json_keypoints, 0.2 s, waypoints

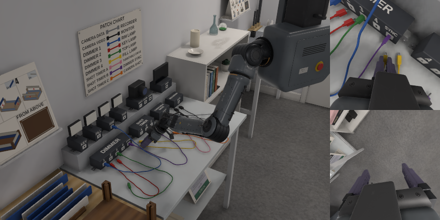R 449 -489 176, 0 0 -100, 0 -100 0, 94. L 372 595 22, 33 55 -77, 86 -51 0, 11. Base. Camera -1008 1194 1126, 76 -40 -51, -47 -88 0
{"right": {"points": [448.9, -489.1, 295.8, 449.0, -432.0, 175.8, 448.9, -546.0, 175.8]}, "left": {"points": [332.8, 529.0, 113.5, 385.7, 587.4, 21.7, 359.1, 603.3, 21.7]}, "base": [0.0, 0.0, 0.000]}

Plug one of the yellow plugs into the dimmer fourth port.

{"right": {"points": [448.5, -489.5, 295.9, 448.5, -432.5, 175.9, 448.4, -546.5, 175.9]}, "left": {"points": [323.7, 515.8, 127.6, 371.7, 577.0, 35.7, 354.6, 587.3, 35.7]}, "base": [0.1, 0.1, 0.000]}
